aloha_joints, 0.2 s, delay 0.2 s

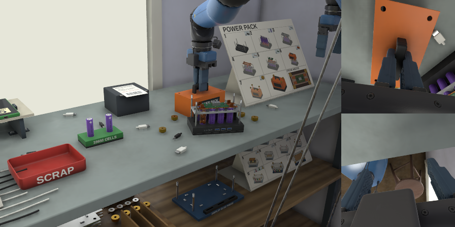R joints 40 2 113 0 -115 -40, 351 -443 189, 0 0 -100, 0 -100 0, 94. L joints -29 38 40 0 -78 120, 564 -51 84, 0 0 -100, -100 -2 0, 13. Torso joints 830. Base. Camera -272 706 417, 75 -56 -36, -60 -80 0
[-0.503, 0.655, 0.707, 0.000, -1.364, 2.090, 0.14, 0.698, 0.034, 1.967, 0.000, -2.000, -0.699, 1.00, 0.830, 0.000, 0.000, 0.000]

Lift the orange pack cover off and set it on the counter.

[-0.503, 0.654, 0.706, 0.000, -1.363, 2.091, 0.56, 0.698, 0.034, 1.967, 0.000, -2.000, -0.699, 1.00, 0.830, 0.000, 0.000, 0.000]
